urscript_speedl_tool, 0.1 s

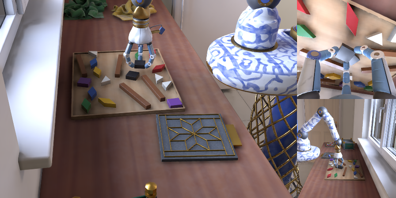R -18 612 1209, -1 100 0, -3 0 -100, 45, tips 0 -31 146, 27 15 146, -27 15 146. Base. Camera 667, 1 54 84, 100 -3 0

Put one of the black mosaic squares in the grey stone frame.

speedl(in_tool([0.116, 0.216, -0.026, -0.01, 0.02, -0.04]), a=5)
rq_move(200)
set_thumb([0.000, 0.000, 0.000])
set_index([0.000, 0.000, 0.000])
set_middle([0.000, 0.000, 0.000])
set_base([0.000, 0.000, 0.00])
